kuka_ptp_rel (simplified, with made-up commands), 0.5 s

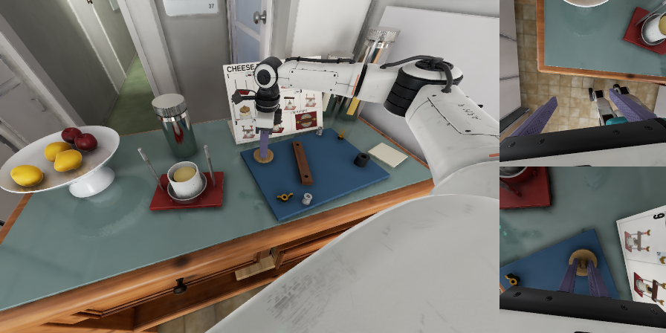R joints 93 51 -96 84 92 -86 -18, 522 -329 39, 0 0 -100, 77 -64 0, 24. L joints -22 125 45 118 -53 89 -132, 347 272 229, 0 0 -100, 0 -100 0, 128. Torso joints 386. Base. Head -31 46. Camera 139 -41 456, 59 -36 -72, -52 -86 0

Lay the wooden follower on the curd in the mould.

R: PTP_REL {A1 0.32, A2 0.22, A3 0.28, A4 0.19, A5 0.21, A6 -0.35, A7 -0.03}
R: GRIP(9.8)
